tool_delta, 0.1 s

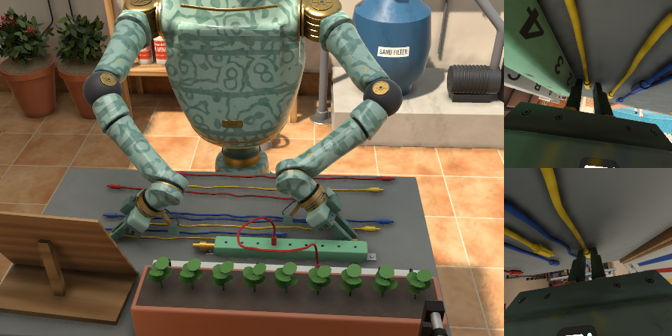R -370 977 1135, -71 70 6, -7 1 -100, 11. L 205 977 1096, 66 71 -26, 30 6 95, 21. Base. Camera 993, -2 57 82, 100 3 0

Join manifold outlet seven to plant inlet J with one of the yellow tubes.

R500500502500500500489 L500500501500500500479
